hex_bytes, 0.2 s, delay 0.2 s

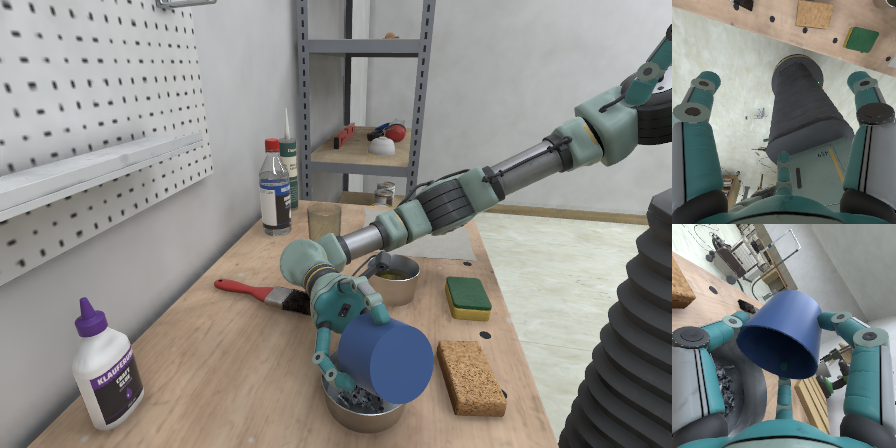R 54 310 326, 43 -4 -90, -80 -48 -36, 83, tips 0 -50 146, 42 25 146, -43 26 146. L 327 20 283, 0 100 0, -55 0 84, 142, tips 0 82 147, 71 -41 147, -71 -41 147. Camera 415, 0 41 91, 100 -1 0

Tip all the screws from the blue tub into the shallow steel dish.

8398207FB7D684880784680080080080080080080380280C800800800800800800000800800800800800800800800800
